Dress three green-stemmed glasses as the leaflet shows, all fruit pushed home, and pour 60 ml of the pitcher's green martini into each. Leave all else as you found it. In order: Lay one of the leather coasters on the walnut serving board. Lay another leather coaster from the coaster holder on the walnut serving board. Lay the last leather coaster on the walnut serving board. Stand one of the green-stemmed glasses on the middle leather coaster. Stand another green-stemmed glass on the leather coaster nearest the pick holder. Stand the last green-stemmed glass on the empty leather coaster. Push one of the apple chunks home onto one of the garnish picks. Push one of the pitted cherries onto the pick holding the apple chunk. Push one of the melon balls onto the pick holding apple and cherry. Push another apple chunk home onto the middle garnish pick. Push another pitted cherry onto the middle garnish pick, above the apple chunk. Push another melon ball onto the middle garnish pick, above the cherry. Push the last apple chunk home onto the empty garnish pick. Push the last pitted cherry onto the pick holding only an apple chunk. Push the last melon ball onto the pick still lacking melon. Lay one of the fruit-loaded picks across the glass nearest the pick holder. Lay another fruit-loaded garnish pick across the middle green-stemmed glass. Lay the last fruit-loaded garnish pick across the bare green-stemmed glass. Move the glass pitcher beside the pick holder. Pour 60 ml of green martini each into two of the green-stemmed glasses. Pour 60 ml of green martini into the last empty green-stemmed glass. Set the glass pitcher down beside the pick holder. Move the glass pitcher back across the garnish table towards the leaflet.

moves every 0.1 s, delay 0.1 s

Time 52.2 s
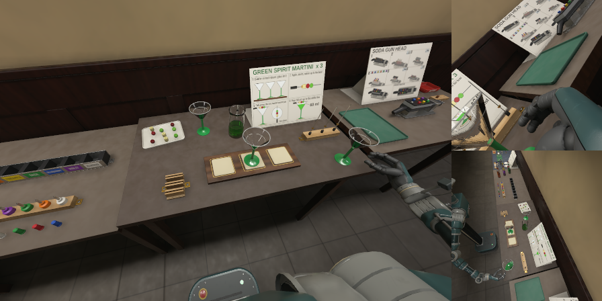C549 R650629347433514573573500568033t515523624i524571626m506570625r490540566l479539560e618587238 E487549

hold
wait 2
R498499498
R497498498
hold
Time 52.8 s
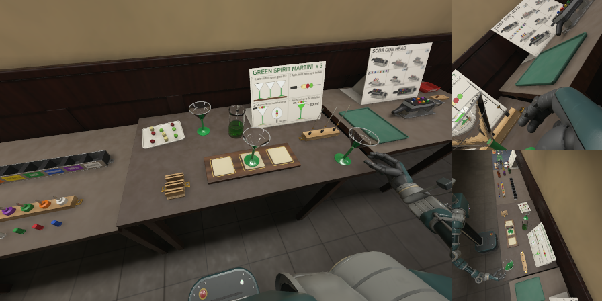C549 R650629348433514573574500567033t515523624i524571626m506570625r490540566l479539560e618588238 E487549

hold
hold
R493501506t500504500i500496500m500496500
R488503512i500497500m500498500
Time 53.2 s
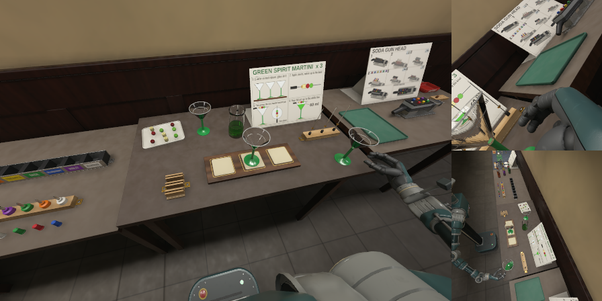C549 R649628347433514573574500567033t515523624i524571626m506570625r490540566l479539560e618587238 E487549

R484503517t500501500
R483502517t500501500i500499500m500499500
R484501516t500504499i499496499m500497499r500500499l500500499
R485500514t499500500i500499500m500499500r499500500l501500500
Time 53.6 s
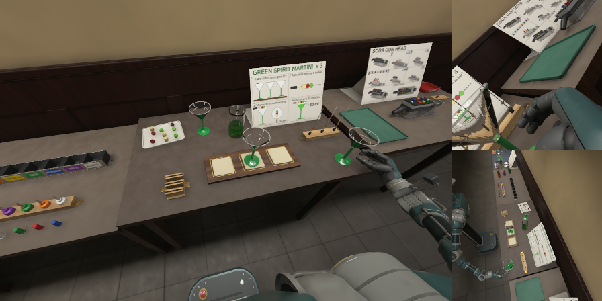C549 R644630354433514573574500567027t515526624i524567626m506568625r490540566l479539560e617590240 E487549

R487499512t500504499i500497499m500498499r500500499l500500499
R488499511t500499501i500501501m500500501r500500501l500500501
R492499507t500501500i500499500m500499500l501500500
R496499502t500505499i500497499m500497499r500501498l501500498
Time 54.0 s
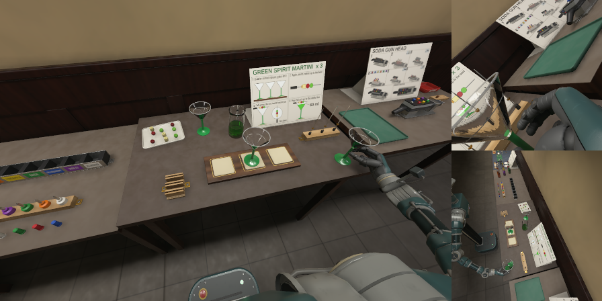C549 R639630359433514573574500567022t515529624i524565625m506566625r490540565l478539559e616591243 E487549

Rt500499500i500501500m500501500r500501500l501500500
Rt500500501i500498501m500498501r500500501l500500501
Rt500501501i500497501m500497501
Ri500495500m500495500
